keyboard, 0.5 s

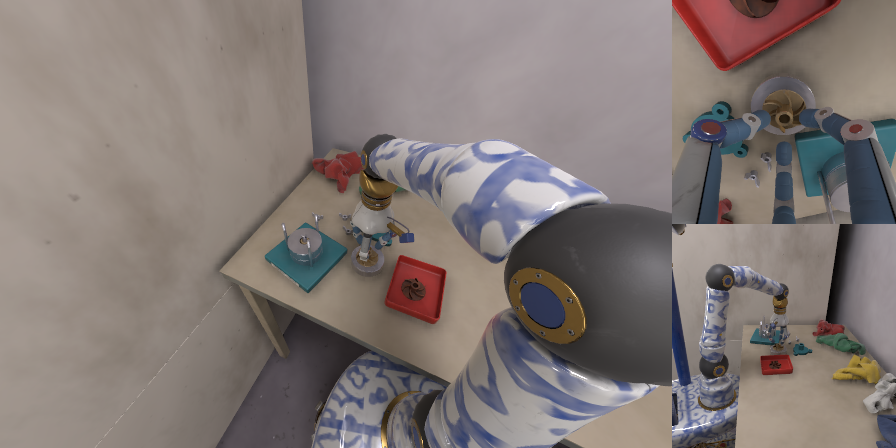R 81 481 372, 0 100 1, -99 0 -17, 36, tips 0 -25 147, 23 13 147, -23 13 147. Base. Camera 553, 0 73 68, 100 0 0

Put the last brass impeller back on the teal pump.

> f11 x23 thumb 0 7 -2 index -7 -4 -3 middle 7 -4 -3
